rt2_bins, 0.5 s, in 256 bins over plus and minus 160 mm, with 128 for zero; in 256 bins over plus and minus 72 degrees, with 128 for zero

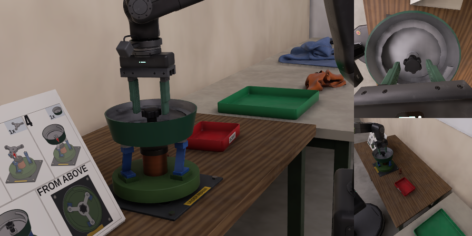R 560 99 197, 0 0 -100, 100 -4 0, 58. Base. Camera 173 1063 465, 31 -91 -27, -95 -31 -6

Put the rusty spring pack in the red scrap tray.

0 129 87 166 147 128 116 163 128 128 128
